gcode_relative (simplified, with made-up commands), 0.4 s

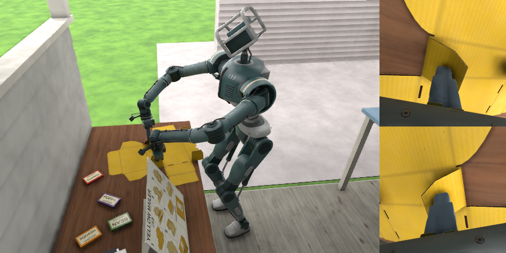R 559 -91 834, 0 35 -94, 1 -94 -35, 0. L 556 111 833, -1 -34 -94, 1 -94 34, 0. Base. Camera 741 1298 1839, -25 -79 -56, -95 30 0

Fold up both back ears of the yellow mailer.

T1 G91 G1 X0.4 Y17.3 Z-31.3
T2 G91 G1 X-0.2 Y-17.8 Z-30.1 A0.0 B0.0 C0.0 S0.2
